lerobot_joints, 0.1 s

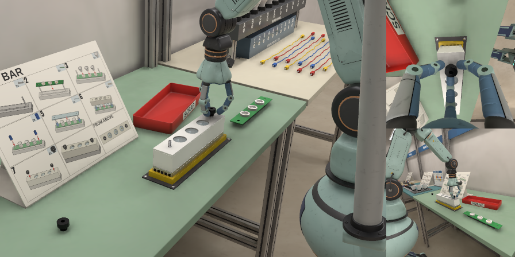R joints 10 10 119 2 41 -159, 380 -68 105, 0 0 -100, -84 54 0, 28, tips 0 -22 146, 19 11 146, -19 10 146. Torso joints 256. Base. Camera -145 1024 647, 42 -79 -45, -87 -49 5
{"j1.pos": 9.8, "j2.pos": 10.4, "j3.pos": 119.4, "j4.pos": 2.0, "j5.pos": 41.4, "j6.pos": -158.6, "grip.pos": 20, "thumb_x.pos": 0.0, "thumb_y.pos": -21.9, "thumb_z.pos": 146.3, "index_x.pos": 19.3, "index_y.pos": 11.0, "index_z.pos": 146.3, "middle_x.pos": -19.2, "middle_y.pos": 10.4, "middle_z.pos": 146.4, "t1.pos": 255.6, "forward.pos": 0.0, "left.pos": 0.0, "turn_left.pos": 0.0}

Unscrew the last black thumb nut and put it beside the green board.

{"j1.pos": 9.8, "j2.pos": 10.4, "j3.pos": 119.3, "j4.pos": 2.0, "j5.pos": 41.5, "j6.pos": -132.5, "grip.pos": 21, "thumb_x.pos": 0.0, "thumb_y.pos": -22.4, "thumb_z.pos": 146.3, "index_x.pos": 20.1, "index_y.pos": 11.4, "index_z.pos": 146.3, "middle_x.pos": -19.8, "middle_y.pos": 10.9, "middle_z.pos": 146.4, "t1.pos": 255.5, "forward.pos": -0.1, "left.pos": -0.2, "turn_left.pos": 0.0}
